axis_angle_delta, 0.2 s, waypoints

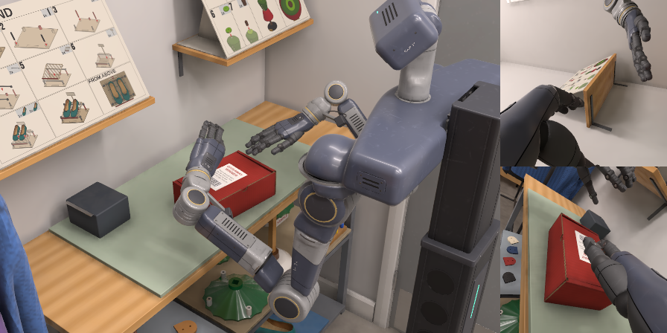R 446 -152 107, 14 23 -96, 49 83 27, 28, tips 55 104 74, 27 143 96, 5 151 106, -18 145 97, -40 123 86. L 529 77 217, 80 -52 -30, 21 71 -67, 96, tips 15 12 123, 21 -101 126, 4 -106 125, -12 -106 121, -28 -104 102. Base. Camera -407 1090 1033, 52 -67 -53, -79 -61 0

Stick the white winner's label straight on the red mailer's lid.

right position: -1.6 -4.0 1.1; rotation: -0.38 0.88 0.28 0.4; gripper: 2.6; thumb: 0.1 0.0 0.0; middle: 0.0 0.0 -0.1; ring: 0.1 0.0 0.0; little: -0.1 0.1 -0.2
left position: 0.0 0.0 0.0; thumb: 0.0 0.0 0.0; index: 0.0 -0.4 -0.2; middle: 0.0 0.0 0.0; ring: 0.0 0.0 0.0; little: 0.0 0.0 0.0
base: 0.0 0.0 0.0
